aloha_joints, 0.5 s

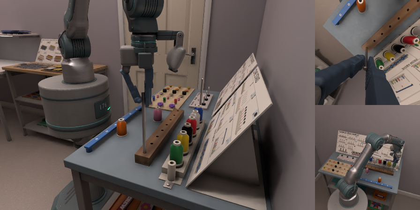R joints 35 36 86 0 58 30, 531 -353 205, 0 0 -100, 91 42 0, 9. Torso joints 236. Base. Camera 716 -834 395, -27 89 -37, 95 30 1
[0.615, 0.624, 1.499, 0.004, 1.017, 0.516, 0.09, 0.236, 0.000, 0.000, 0.000]

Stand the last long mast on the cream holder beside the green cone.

[0.604, 0.779, 1.084, 0.003, 1.277, 0.528, 0.00, 0.236, 0.000, 0.000, 0.000]
